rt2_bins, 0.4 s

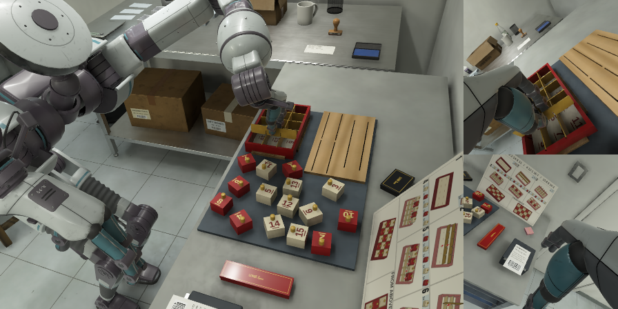R 590 -416 284, -1 0 -100, 100 0 -1, 119, tips 21 -14 152, 30 130 154, 6 130 155. L 683 233 79, -6 6 -100, -4 -100 -6, 0, tips 21 -49 153, 34 -67 154, 9 -66 156. Base. Camera 957 -644 765, -33 69 -65, 93 36 -9

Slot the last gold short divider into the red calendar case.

0 128 128 128 128 128 128 0 128 128 128 128 128 128 128 128 128 129 126 127 128 128 124 255 128 128 128 128 128 128 128 128 128 128 128 128
